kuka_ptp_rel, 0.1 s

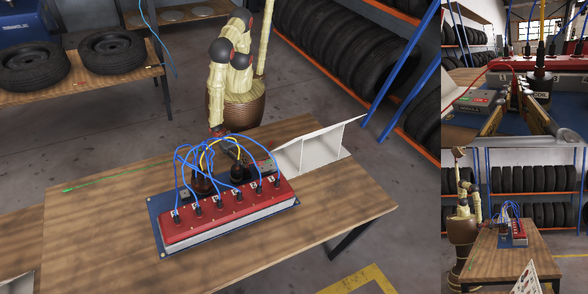R joints 51 14 77 87 124 83 2, 517 -236 72, 99 8 -11, 8 -100 -1, 11. Torso joints 219. Base. Camera 1116 -700 1059, -58 31 -75, 46 89 1

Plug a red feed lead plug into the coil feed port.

PTP_REL {A1 -0.02, A2 0.37, A3 0.05, A4 -0.32, A5 0.03, A6 0.06, A7 -0.08}
GRIP(0.1)
